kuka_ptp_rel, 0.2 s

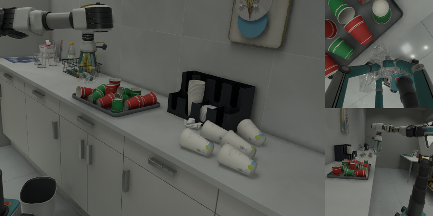R joints 66 111 -70 126 -88 79 41, 283 -455 1090, 10 -3 -99, -91 40 -10, 3, tips 0 1 199, 10 6 199, -10 6 199. Torso joints 478. Base. Camera -1335 -864 1486, 95 1 -31, 3 -100 8

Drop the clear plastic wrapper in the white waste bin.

PTP_REL {A1 0.09, A2 -10.00, A3 1.44, A4 4.13, A5 -4.31, A6 3.20, A7 9.82}
GRIP(7.8)
SET_torso({t1 1.0})
